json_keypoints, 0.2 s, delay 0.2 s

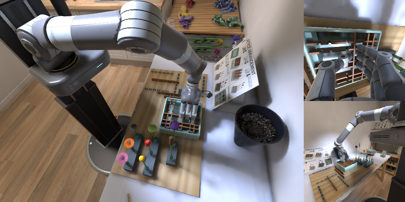R 519 279 91, 14 -33 -93, 36 -86 36, 11, tips 0 -18 177, 30 16 178, 0 16 179, -30 16 178. Base. Camera 682 -148 835, -42 42 -80, 79 60 -10
{"arm": {"points": [502.7, 318.3, 203.2, 513.8, 291.9, 85.6, 525.0, 265.2, 96.8], "thumb": [0.0, -18.1, 176.5], "index": [30.3, 16.3, 178.4], "middle": [0.0, 16.2, 178.7], "ring": [-30.3, 16.3, 178.0]}, "base": [0.0, 0.0, 0.000]}

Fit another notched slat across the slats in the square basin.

{"arm": {"points": [503.9, 315.8, 206.1, 514.8, 290.1, 88.2, 526.5, 262.0, 100.0], "thumb": [0.0, -18.8, 175.5], "index": [30.3, 16.6, 178.3], "middle": [0.0, 17.0, 177.8], "ring": [-30.3, 17.3, 178.0]}, "base": [0.1, 0.0, 0.000]}
